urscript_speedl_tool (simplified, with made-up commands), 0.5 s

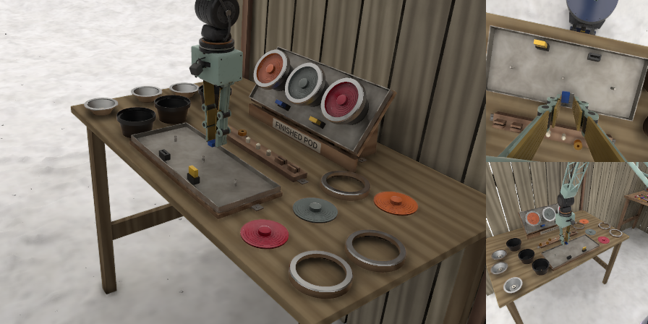R -45 604 1317, 2 100 0, -64 1 77, 30. Base. Camera 679, 2 46 89, 100 -5 0

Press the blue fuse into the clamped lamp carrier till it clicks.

speedl(in_tool([0.072, 0.104, 0.051, -0.01, 0.00, 0.12]), a=5)
rq_move(255)
set_base([0.000, 0.000, 0.000])
